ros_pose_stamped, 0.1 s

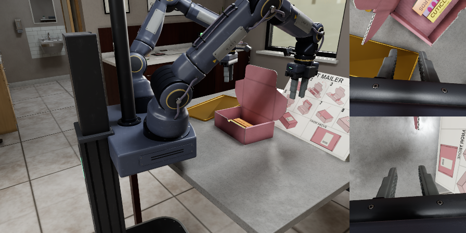R 561 -234 233, -2 4 -100, 100 -1 -2, 35. L 515 137 226, -1 -4 -100, -86 -52 3, 35. Base. Camera -245 -912 545, 38 85 -37, 91 -42 -4
right_pose: {position: {x: 0.5612, y: -0.2339, z: 0.2334}, orientation: {x: -0.711, y: -0.702, z: -0.007, w: 0.023}}
right_gripper: {position: 0.0354}
left_pose: {position: {x: 0.5147, y: 0.1372, z: 0.2255}, orientation: {x: 0.870, y: -0.492, z: 0.007, w: 0.019}}
left_gripper: {position: 0.0353}
base: {forward: 0.0000, left: 0.0000, turn_left: 0.000}

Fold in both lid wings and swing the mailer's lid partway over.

right_pose: {position: {x: 0.5850, y: -0.1829, z: 0.2395}, orientation: {x: -0.711, y: -0.702, z: -0.008, w: 0.027}}
left_pose: {position: {x: 0.5237, y: 0.1516, z: 0.2357}, orientation: {x: 0.796, y: -0.605, z: 0.007, w: 0.022}}
base: {forward: 0.0001, left: 0.0000, turn_left: 0.000}
